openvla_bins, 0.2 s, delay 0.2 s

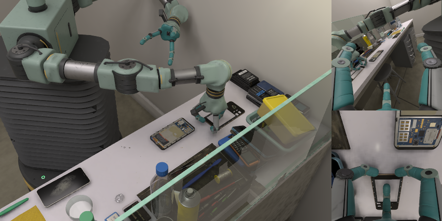R 162 49 1236, -1 71 71, -16 -70 70, 40, tips 0 -28 133, 24 14 133, -25 14 132. L -16 -257 1375, -30 72 -63, -95 -27 14, 142, tips 0 82 147, 71 -41 147, -71 -41 147. Camera 905, 1 -71 -70

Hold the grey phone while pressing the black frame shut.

128 128 128 128 128 128 59 128 133 128 125 125 128 131 126 128 128 128 128 128 128 128 255 128 128 128 128 128 128 128 128 128
